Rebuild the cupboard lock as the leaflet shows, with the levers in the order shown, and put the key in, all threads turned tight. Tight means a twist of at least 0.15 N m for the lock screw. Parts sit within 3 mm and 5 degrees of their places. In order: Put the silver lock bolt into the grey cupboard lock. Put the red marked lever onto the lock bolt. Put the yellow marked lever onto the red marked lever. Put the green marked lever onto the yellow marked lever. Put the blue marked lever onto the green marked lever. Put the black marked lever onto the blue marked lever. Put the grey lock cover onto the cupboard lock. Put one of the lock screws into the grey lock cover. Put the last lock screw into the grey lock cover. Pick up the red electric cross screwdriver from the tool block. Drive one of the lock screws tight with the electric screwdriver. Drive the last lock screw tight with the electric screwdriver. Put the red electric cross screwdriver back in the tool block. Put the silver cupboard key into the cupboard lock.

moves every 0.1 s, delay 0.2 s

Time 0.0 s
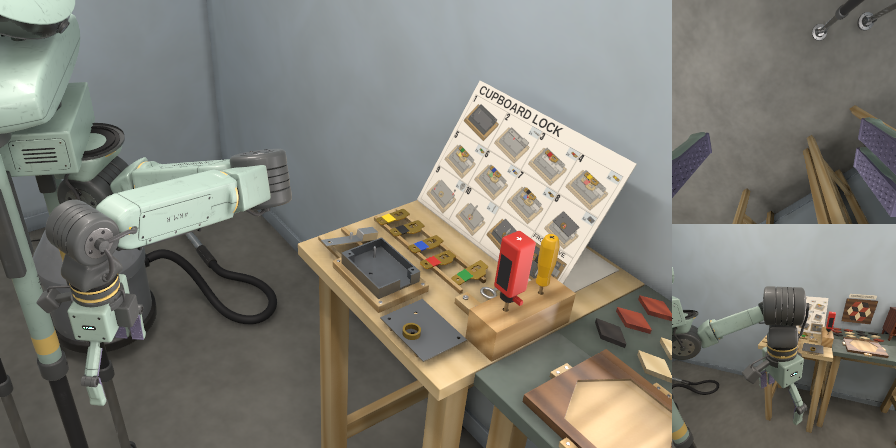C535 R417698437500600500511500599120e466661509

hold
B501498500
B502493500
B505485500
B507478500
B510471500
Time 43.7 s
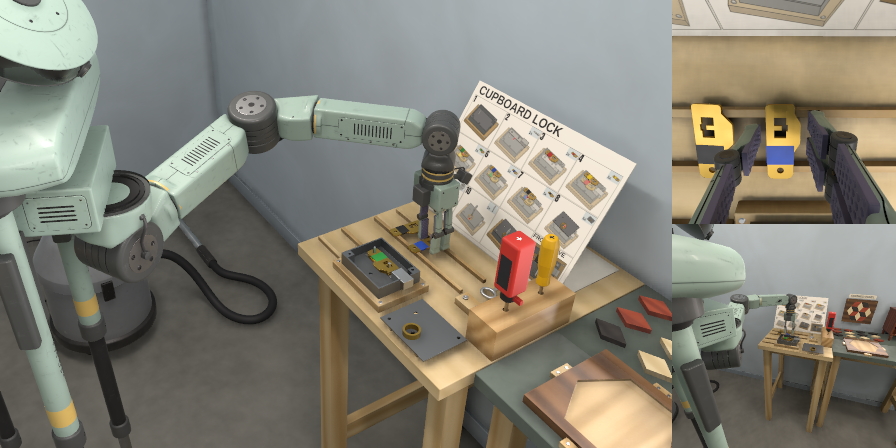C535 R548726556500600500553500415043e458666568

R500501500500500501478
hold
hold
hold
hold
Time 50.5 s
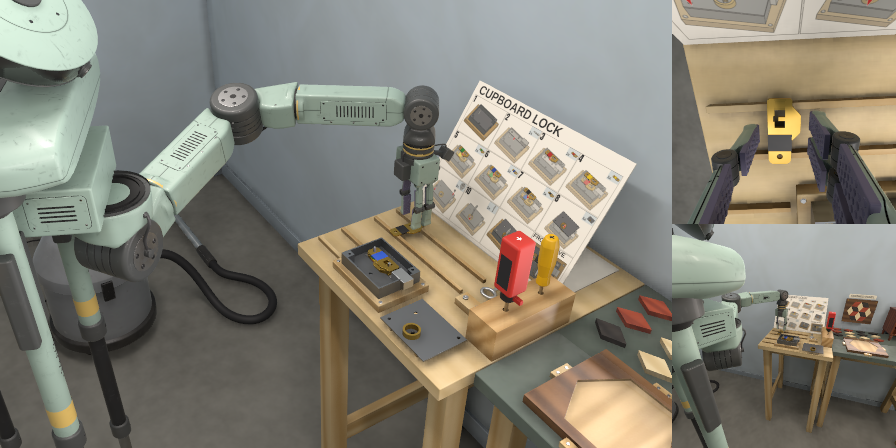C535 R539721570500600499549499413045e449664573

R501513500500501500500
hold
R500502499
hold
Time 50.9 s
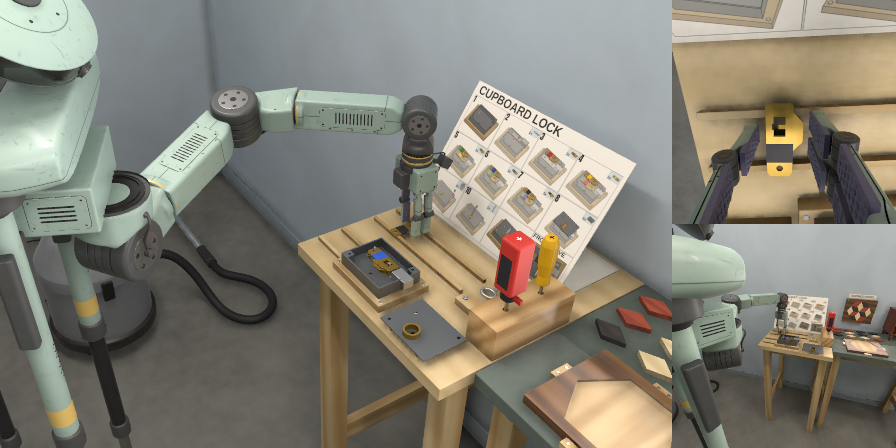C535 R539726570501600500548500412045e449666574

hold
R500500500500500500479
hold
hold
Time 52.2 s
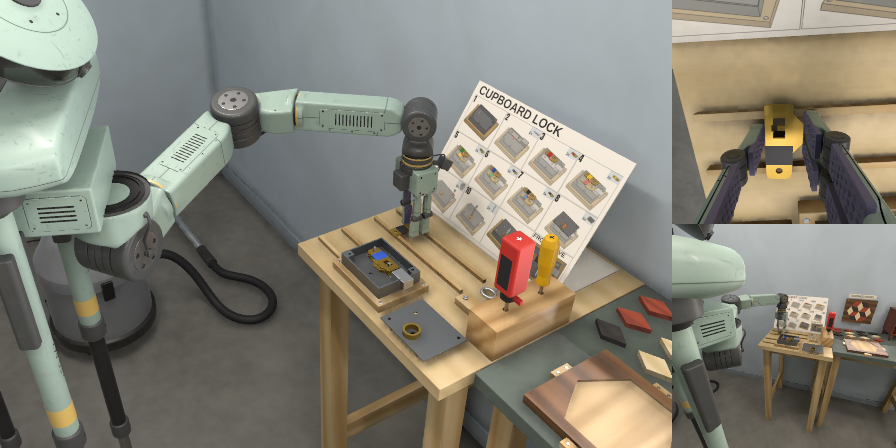C535 R539726570501600500548500412035e448666574

R496470492500509500500
R492471483500519500500
R488481475500528500500
R487492470500533500500
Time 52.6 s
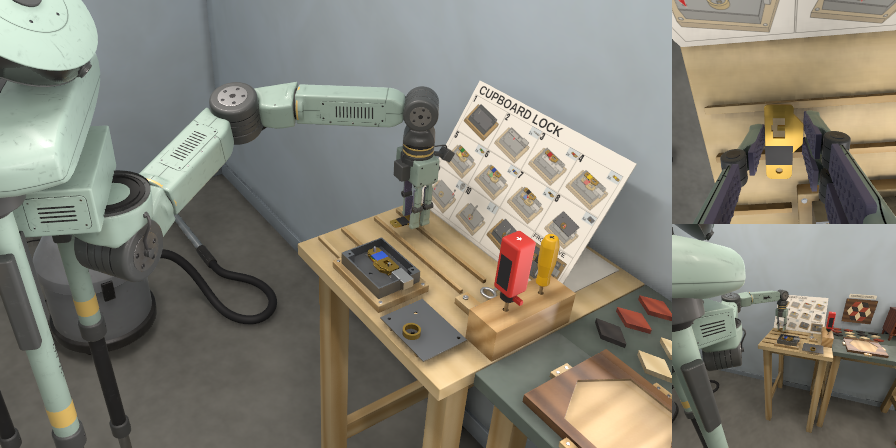C535 R538717567501600500540500408035e447661573

R486499469500535501500
R485500468499536501500
R485499468499536501500
R485500469499536500500
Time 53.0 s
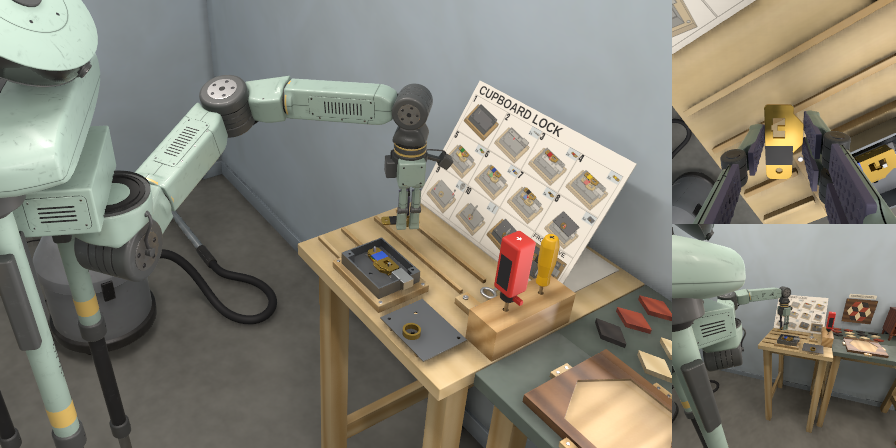C535 R533714555501600500492500400035e444661574

R486500468499536500500
R486500468500536500500
R487499471500532501500
R489500476500527501500
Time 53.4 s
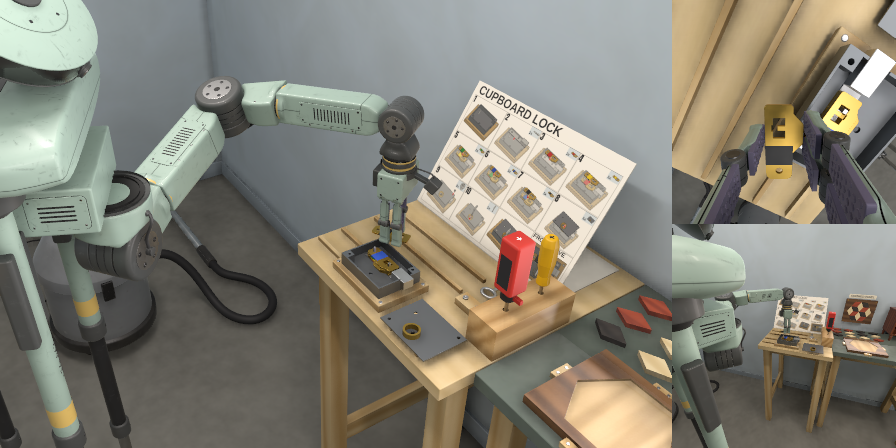C535 R526714541501600499443500418035e443662576

R492504482499521501500
R495508489499513500500
R497506495499506500500
hold
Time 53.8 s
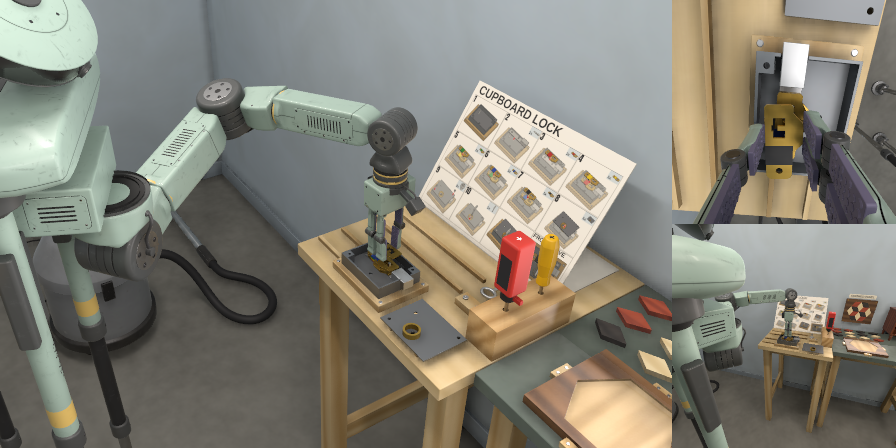C535 R522715532500600499417499444035e443664576

R500500500
hold
hold
R501503500501500500500
R501506499
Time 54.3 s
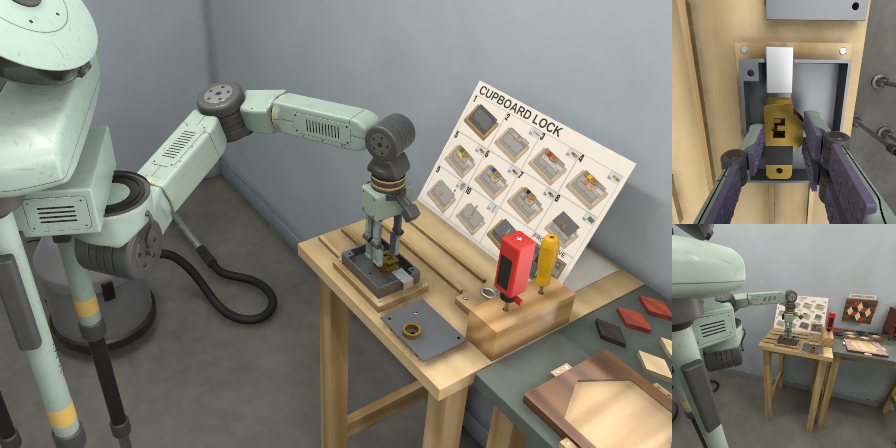C535 R522716531500600499416499446035e443664576

R500507499
R500507500
hold
R500502500
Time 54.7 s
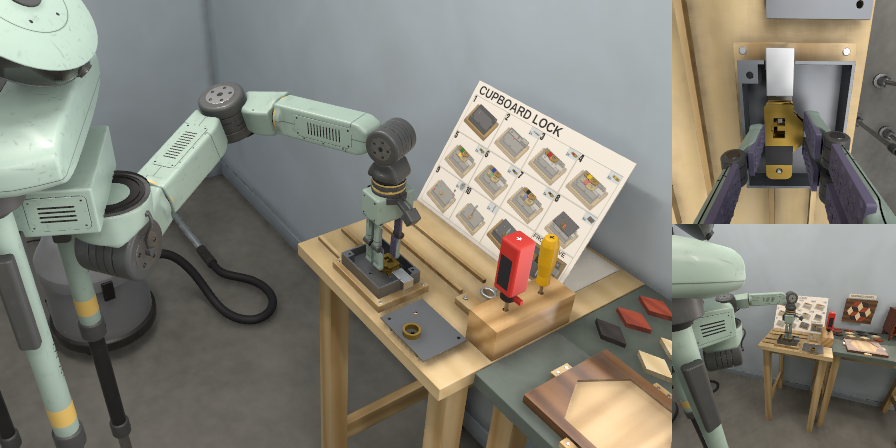C535 R522718531500600500416500447035e444665576

hold
hold
R500500500500501500510
R500500500500501500506
hold
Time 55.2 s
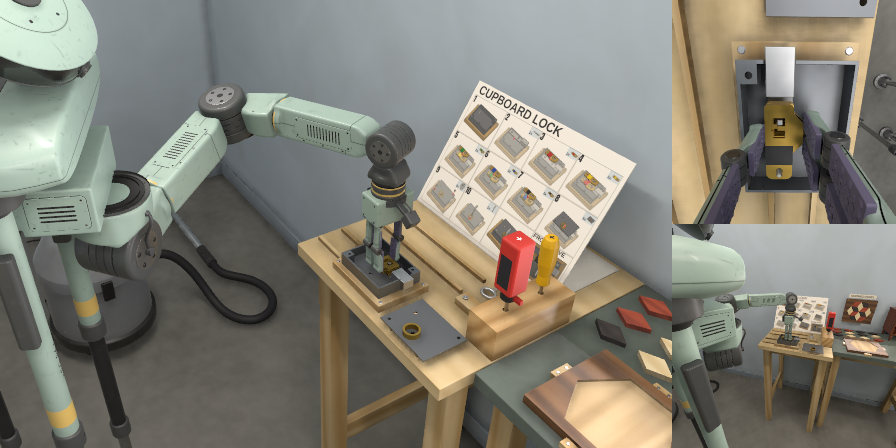C535 R522719531500600499415500447035e444666576

hold
hold
hold
R500489499
R501479495500500500505
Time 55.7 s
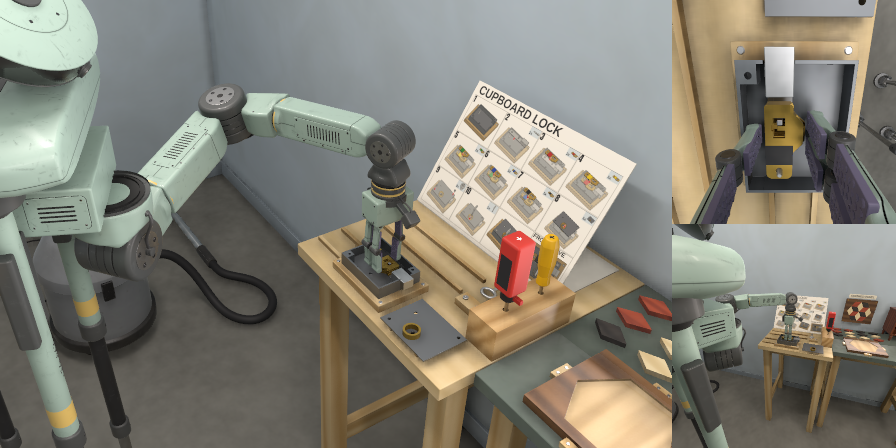C535 R522719531500600499415500447041e444666576

R505480480
R509491463
R512499451
R512503447
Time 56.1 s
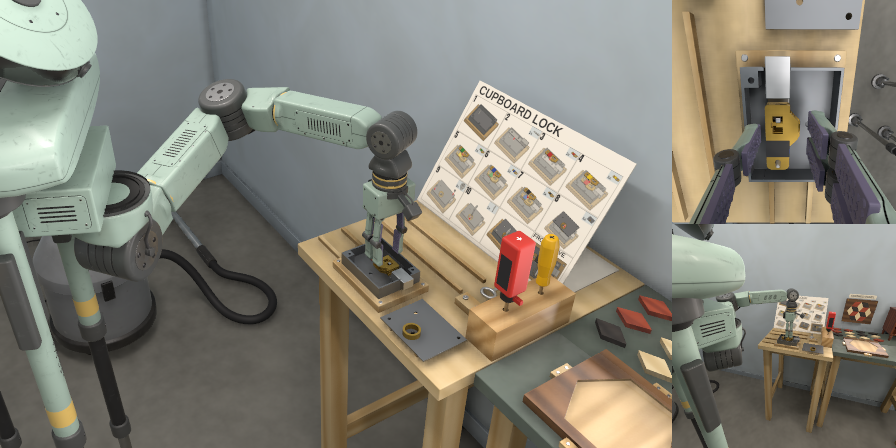C535 R523712526500600499415500447046e449662572

R512505445500499500500
R512505445
R511505452
R509506460
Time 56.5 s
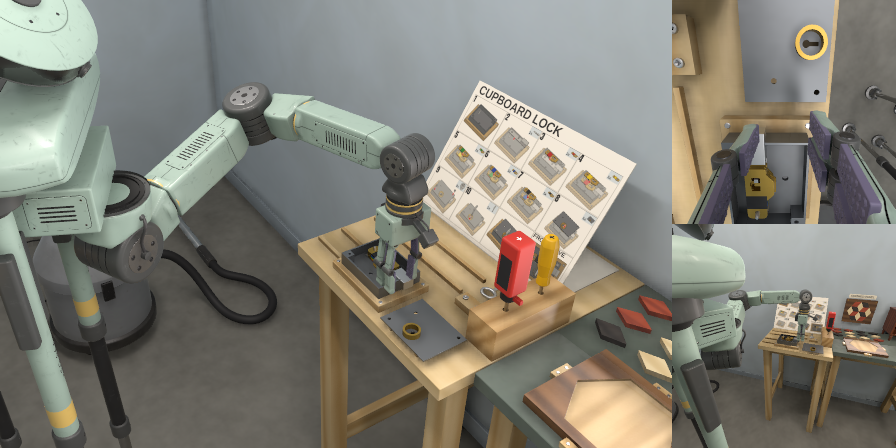C535 R528714503500600500416500447046e463660562

R506511474
R504514486
R501510496
R500503499
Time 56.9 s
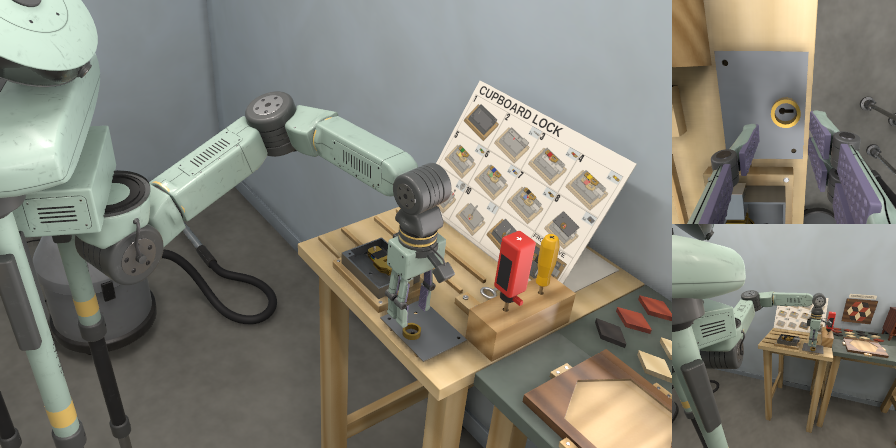C535 R531717488500600500416500446046e471661555

R500500500
hold
R500501501
R500506500
R501512499500501500500
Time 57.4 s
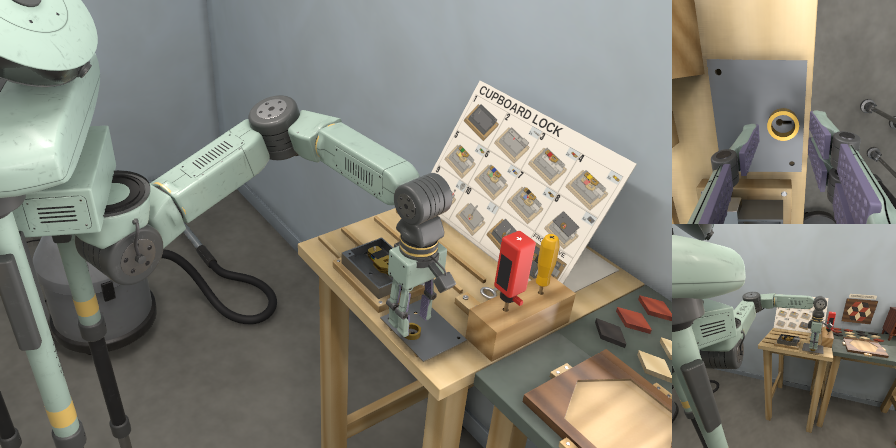C535 R532719488500600500416500446046e471662555

R501515499
R500513500
R499508500
hold
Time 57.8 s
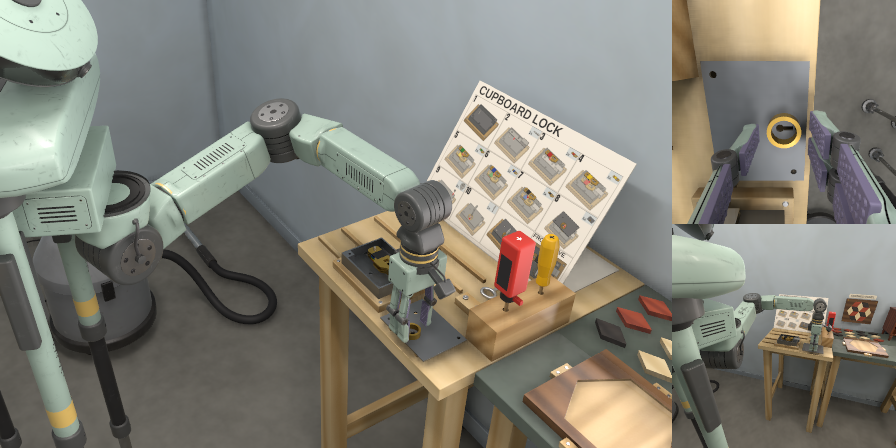C535 R532724488500600500415500447046e471664555

hold
hold
R500499500500500500475
hold
hold
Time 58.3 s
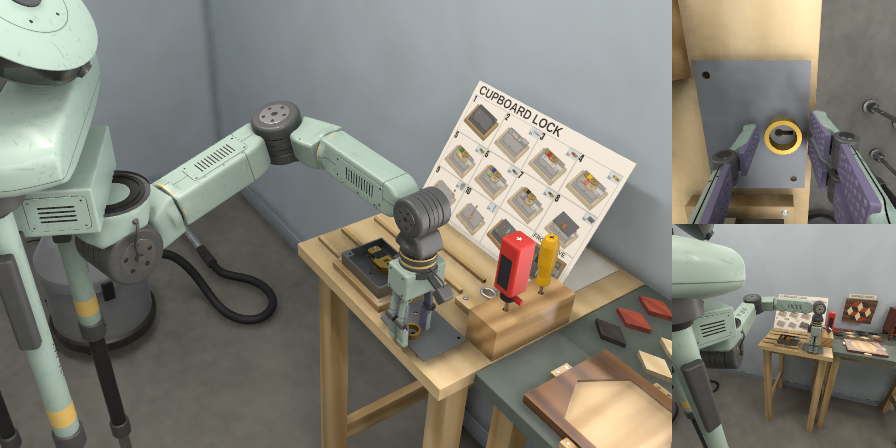C535 R532725488500600500415500447046e471665555

hold
hold
hold
hold
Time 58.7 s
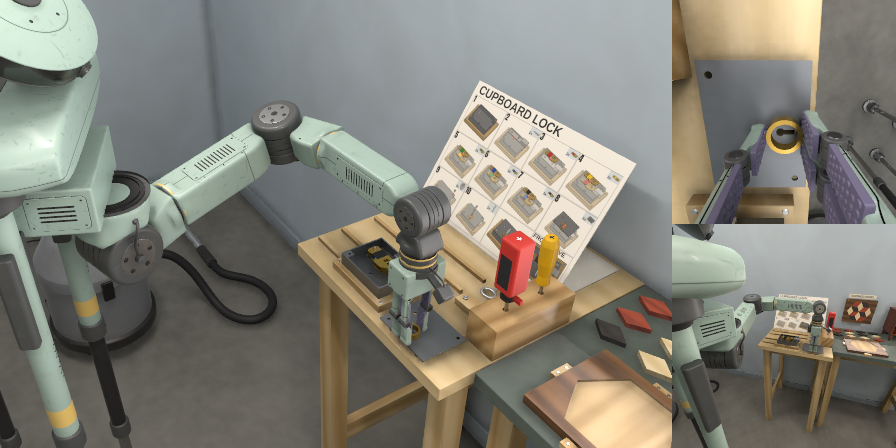C535 R532725488500600500415500447032e471665555

hold
hold
hold
R500489500
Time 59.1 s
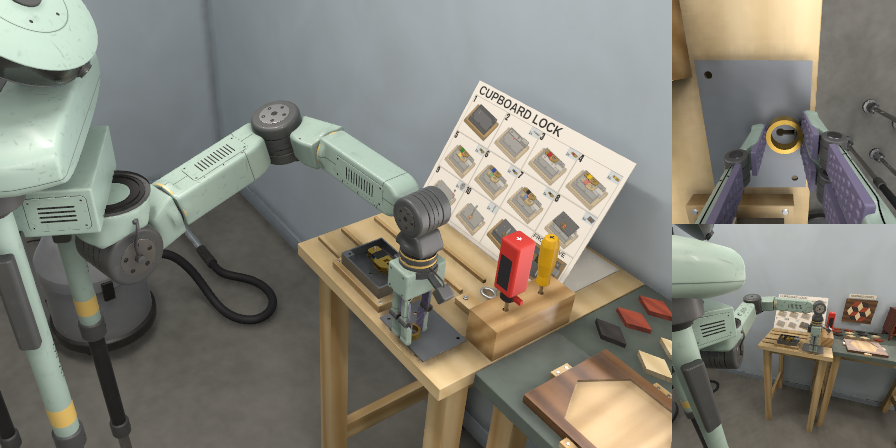C535 R532725488500600500415500447031e471665555

R499477502
R495469511
R490468523e484490513
R484478538e473495524
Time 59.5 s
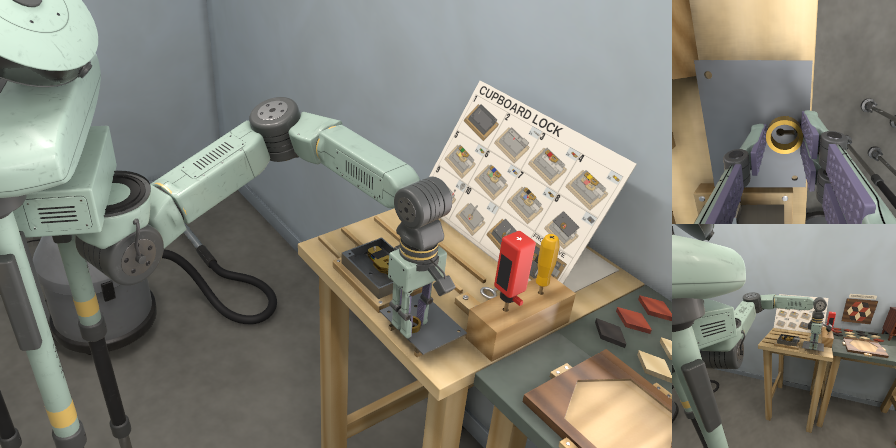C535 R531718489500600500415499447031e470661556

R478492547
R476499551
R477499550
R479498547
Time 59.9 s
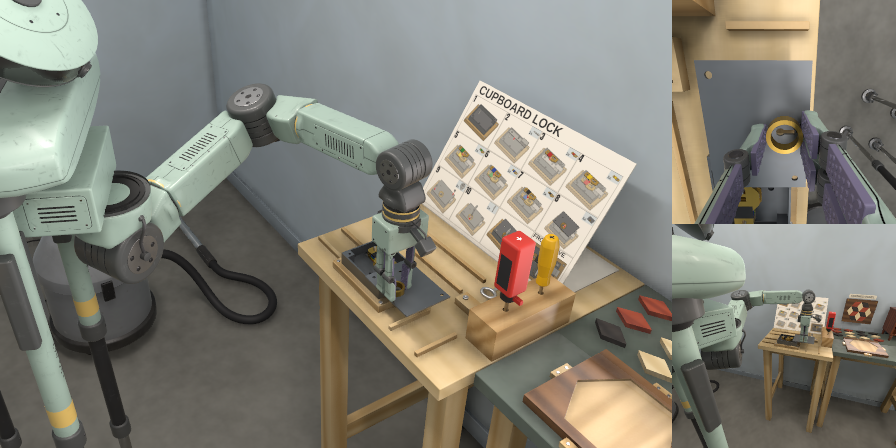C535 R523712507500600499415500447031e455661568

R482499540
R486503529
R492506517
R496505508
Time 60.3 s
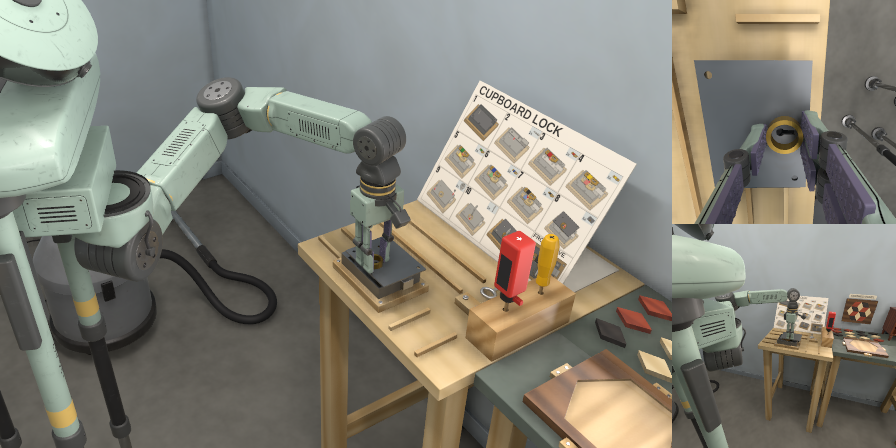C535 R515713524500600499415500447031e441663576

R499501502500499500500
hold
hold
hold
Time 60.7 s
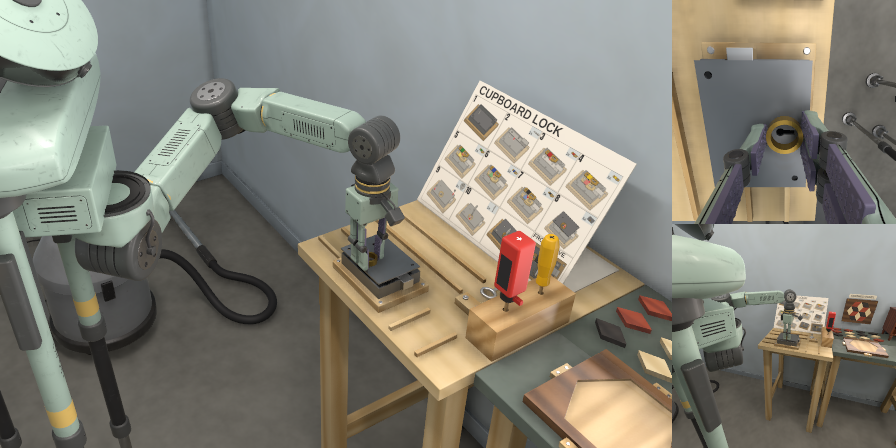C535 R514714526500600499416499446031e440663577

R501501500501501500500
R501504500501501499500
R501505500501501499500
R500504500
hold
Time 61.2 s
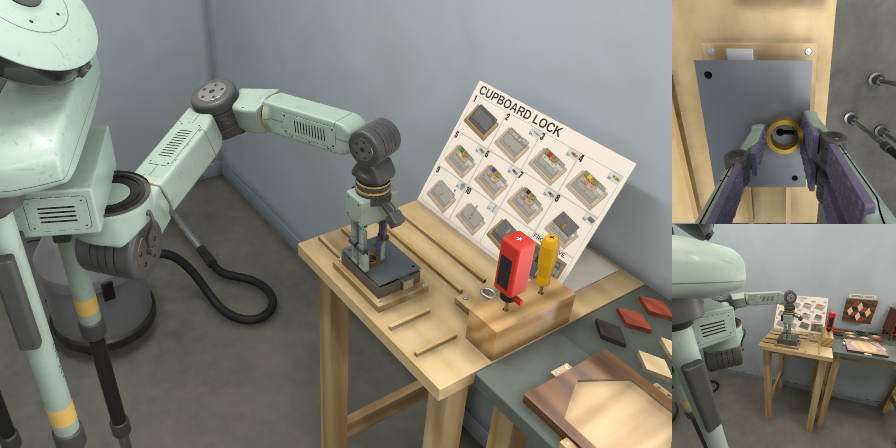C535 R514716526500600500415500447031e440664577

hold
hold
R500500500500500500511
hold
hold
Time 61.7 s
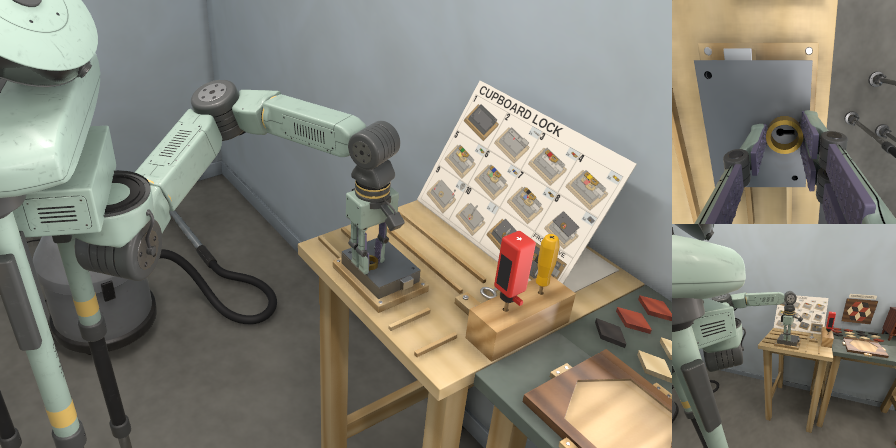C535 R514716526500600500415500448031e440664577

hold
hold
hold
hold
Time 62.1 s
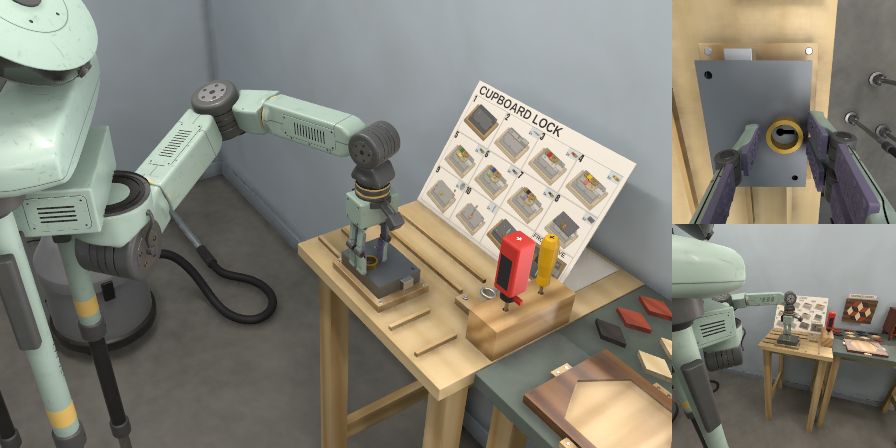C535 R514716526500600500415500448042e440664577

hold
R503491499500497500476
R507484497500493500500
R513487493500487500500
R519496490500482500500
R527501487500475500500
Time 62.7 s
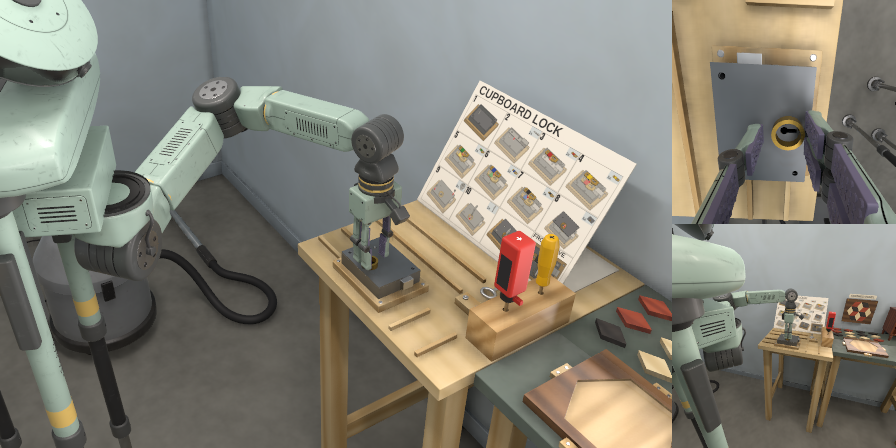C535 R517712525500600500421500439031e443661575

R534503484500469500500
R541504480500462500500
R546505478500457499500
R548506476500454499500
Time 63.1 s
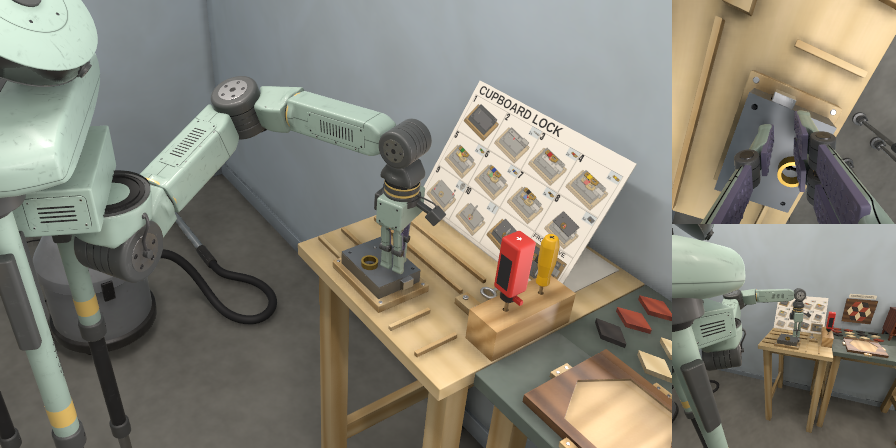C535 R531713518499600500455500411018e456658567

R548505476500454499500
R545505477500457499500
R539504481500463499500
R531504485500470499500
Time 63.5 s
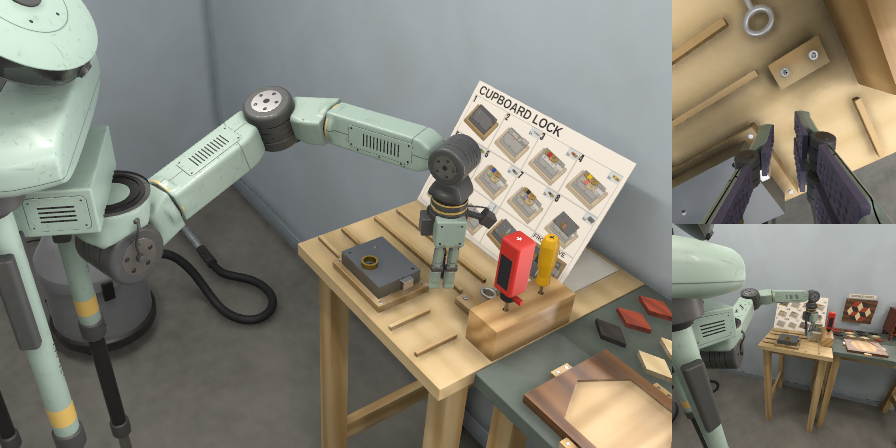C535 R553715507499600500524500403018e472658551

R524505489500477499500
R516510493500485499500
R509514496500492499500
R504511498
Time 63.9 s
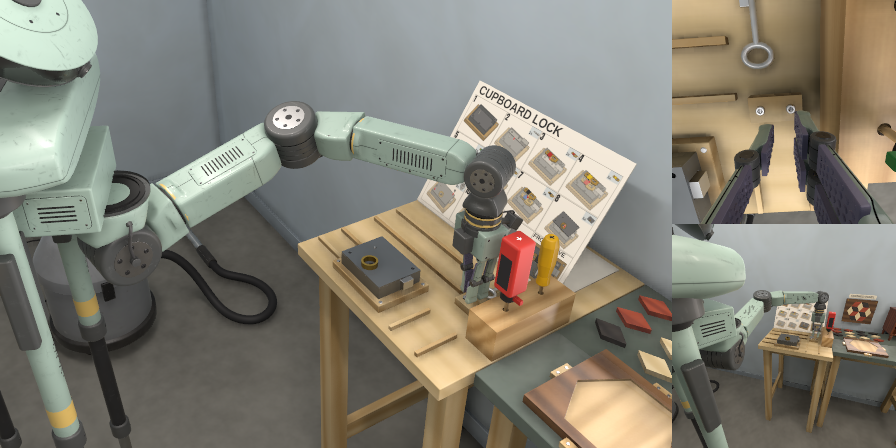C535 R561718503499600499551500414018e480660542

hold
hold
hold
R500505501
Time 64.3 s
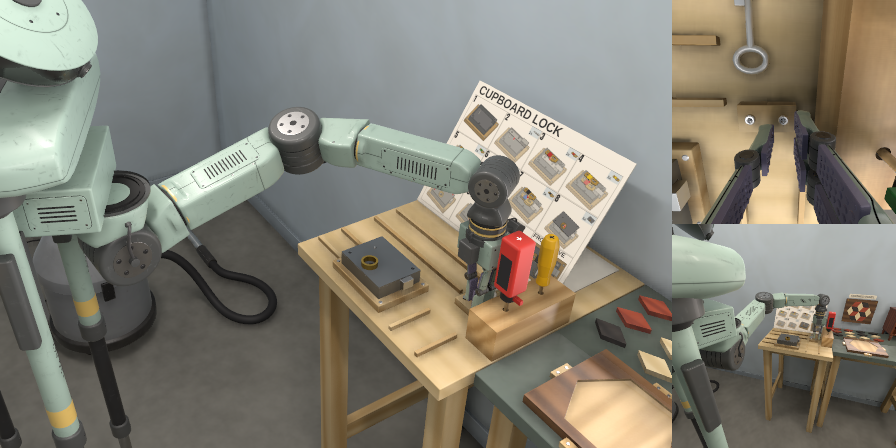C535 R562720503500600499553499415018e480661541

R500509501501500500500
R500511501
R500510500
R500506500
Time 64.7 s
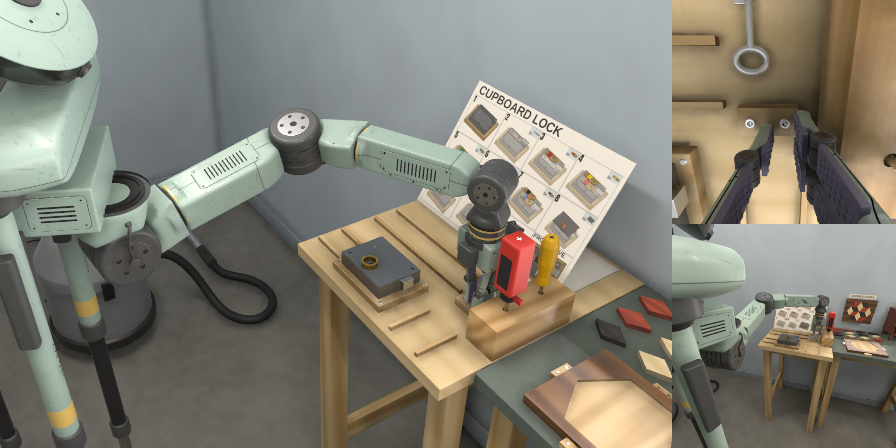C535 R562723503500600500553500415018e481662542

hold
hold
R500500500500500500490
hold
hold
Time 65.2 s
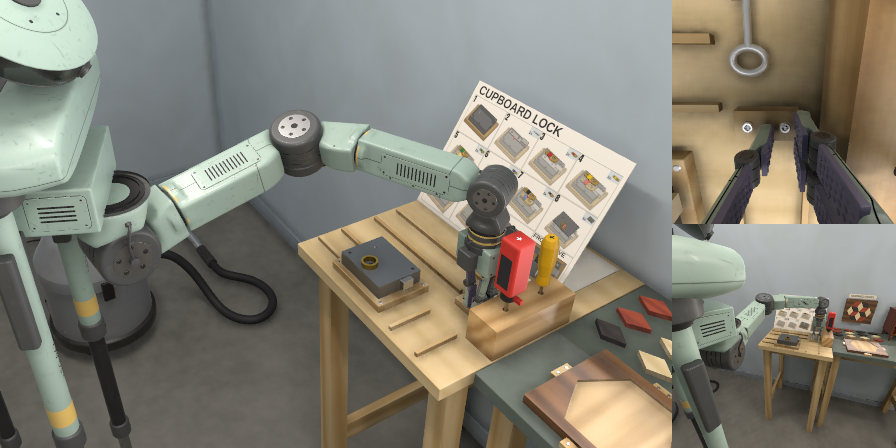C535 R562725503500600500553500415018e481663542

hold
hold
hold
R500500500500500500497
hold
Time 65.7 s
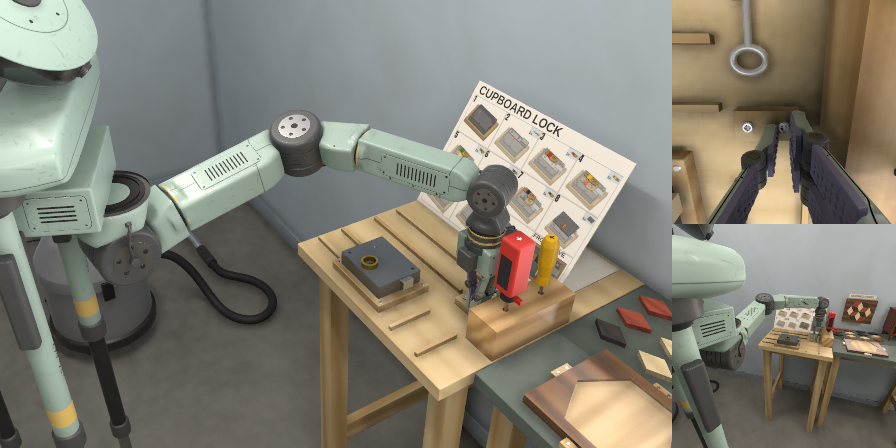C535 R562725503500600500553500415010e481663542

hold
hold
hold
R500490500
R499479501
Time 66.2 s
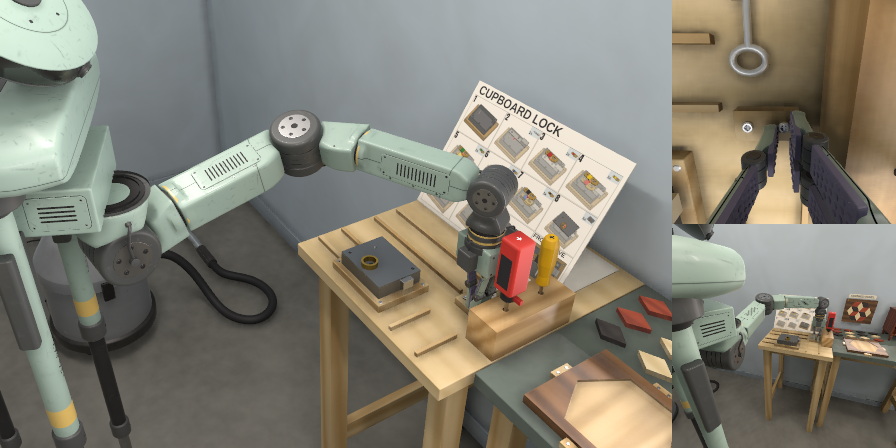C535 R562725503500600500553500415010e481663542

R494469504
R486468510
R473478518
R462490526
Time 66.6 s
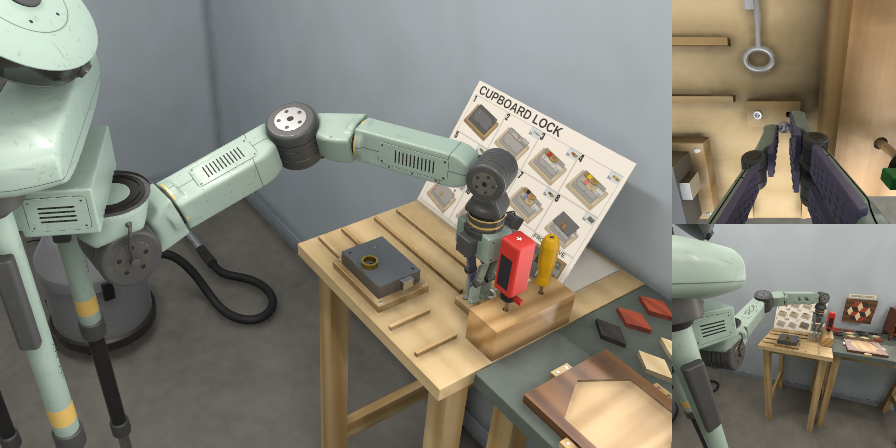C535 R560714505500600500553500415010e478657543

R458498529e463495540
R459499528e464507540
R463500525499500501500e468510534
R469502522
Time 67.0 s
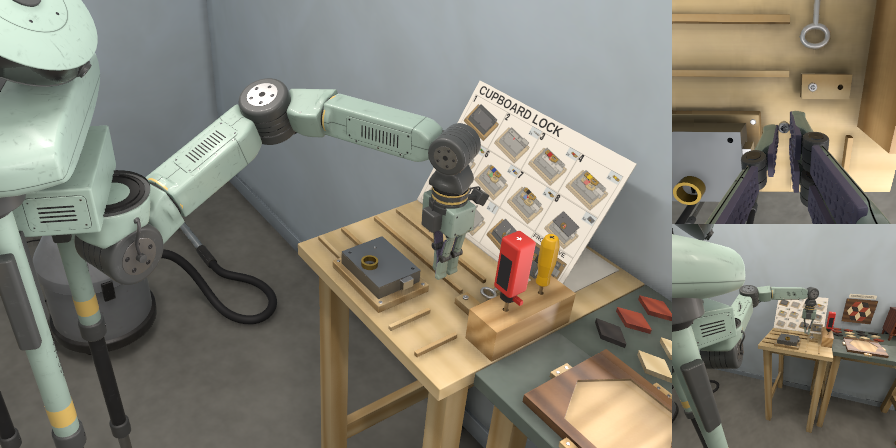C535 R543711516501600500553500415010e463655559

R479507514
R489511507
R497509502
R500504501
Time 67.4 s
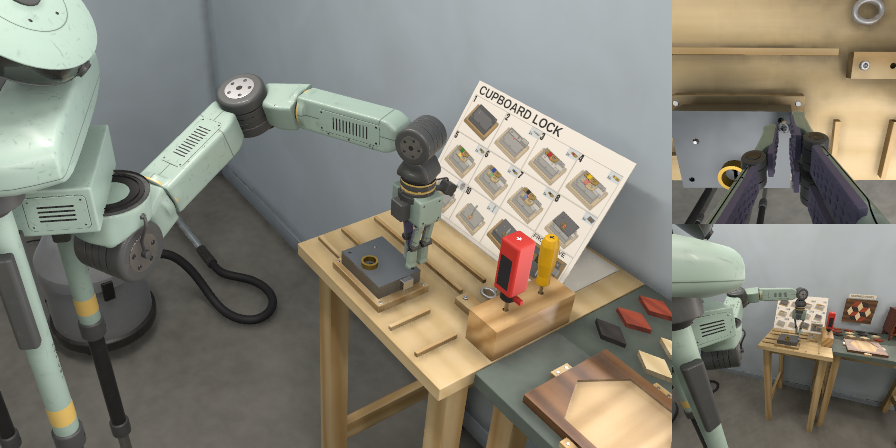C535 R534713523501600500553499415010e455657567

R500501500500500500500
hold
hold
R500502500
R500503500
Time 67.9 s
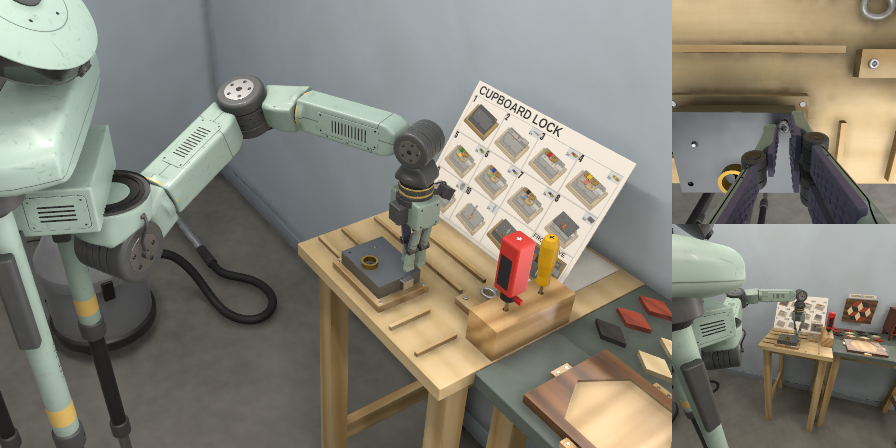C535 R534714523500600500553500415010e454657567

R500504500
R500504500
hold
R500501500
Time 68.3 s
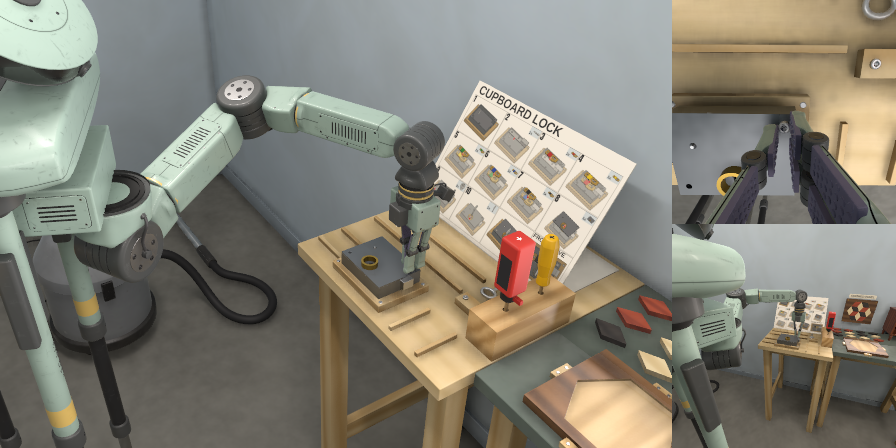C535 R534716523500600500553499415010e455658567

hold
hold
R500501500500500500509
hold
R500500500
